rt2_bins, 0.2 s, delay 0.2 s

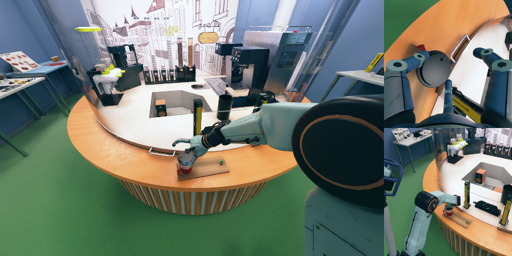R 488 234 129, 25 66 -71, 93 3 35, 90, tips 0 -49 147, 53 31 147, -42 26 147. Base. Camera 69 207 612, 79 -3 -62, -3 -100 0

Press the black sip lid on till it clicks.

0 124 118 143 128 128 128 65 128 130 128 125 126 128 128 128 128 128 128 128
